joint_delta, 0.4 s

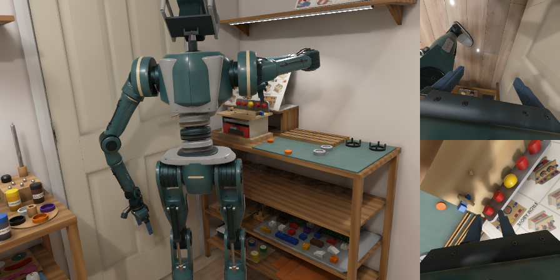R joints 101 59 -101 114 -112 76 -43, 510 -282 1090, 45 -12 -88, 88 21 42, 35. L joints -10 35 -54 53 -131 11 148, 131 327 514, 14 -14 -98, 72 70 0, 110. Torso joints 490. Base. Camera -1325 -215 1387, 95 12 -28, 11 -99 -6

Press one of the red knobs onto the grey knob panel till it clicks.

R460587571425683414606500 B500500500
